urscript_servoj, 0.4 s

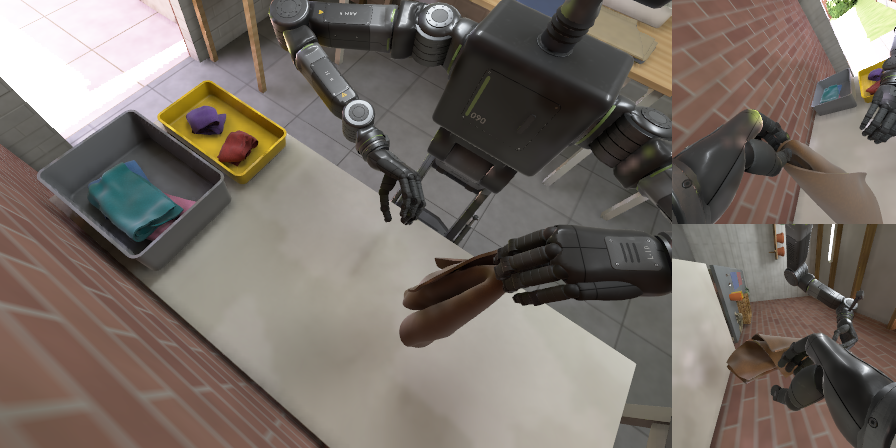R joints 76 67 -91 137 -4 -6 35, 373 -53 301, 71 49 -51, -23 84 49, 29, tips 15 25 124, 21 69 125, 4 69 125, -13 69 122, -27 71 109. L joints 100 48 -60 98 106 -68 -2, 464 113 512, 18 -30 -94, -49 80 -35, 0, tips 16 -45 122, 23 -58 126, 3 -55 124, -12 -51 122, -27 -52 109. Torso joints 351. Base. Camera 714 -11 892, -38 -20 -90, -60 80 7
servoj([1.3199, 1.1747, -1.5831, 2.3993, -0.0765, -0.1101, 0.6122]) # right
rq_move(177) # right
set_thumb([0.015, 0.025, 0.124]) # right
set_index([0.021, 0.069, 0.125]) # right
set_middle([0.004, 0.069, 0.125]) # right
set_ring([-0.013, 0.069, 0.122]) # right
set_little([-0.027, 0.071, 0.109]) # right
servoj([1.7436, 0.8397, -1.0427, 1.7165, 1.8530, -1.1895, -0.0332]) # left
rq_move(255) # left
set_thumb([0.016, -0.045, 0.122]) # left
set_index([0.023, -0.058, 0.126]) # left
set_middle([0.003, -0.055, 0.124]) # left
set_ring([-0.012, -0.051, 0.122]) # left
set_little([-0.027, -0.052, 0.109]) # left
set_torso([0.351])
set_base([0.000, 0.000, 0.0000])

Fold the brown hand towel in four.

servoj([1.1984, 1.1325, -1.5094, 2.3985, -0.2473, -0.0754, 0.4810]) # right
rq_move(176) # right
set_thumb([0.015, 0.024, 0.124]) # right
set_index([0.021, 0.069, 0.126]) # right
set_middle([0.004, 0.070, 0.125]) # right
set_little([-0.027, 0.072, 0.109]) # right
servoj([1.7143, 0.8041, -1.0108, 1.6346, 1.9483, -1.2365, -0.1959]) # left
set_thumb([0.019, -0.070, 0.108]) # left
set_index([0.020, -0.038, 0.117]) # left
set_middle([0.004, -0.048, 0.121]) # left
set_ring([-0.012, -0.052, 0.122]) # left
set_little([-0.028, -0.053, 0.109]) # left
set_base([0.000, 0.000, -0.0001])
